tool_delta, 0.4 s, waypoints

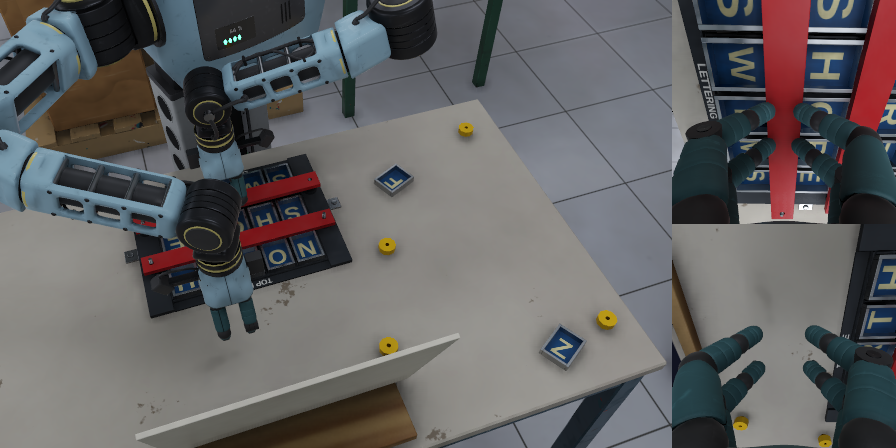R -148 823 496, 1 100 0, -32 0 95, 36, tips 19 -26 131, 19 26 131, -19 26 131, -19 -26 131. L -187 856 748, 1 100 1, 33 1 -94, 15, tips 19 16 128, 19 -15 129, -19 -15 129, -19 15 129. Base. Camera 900, 0 78 63, 100 0 0

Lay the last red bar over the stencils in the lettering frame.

R500500500500501498500t500500500i500500500m500501500r500500500 L500500510500500501485t500479489i500537475m500535476r500462474 B500500500
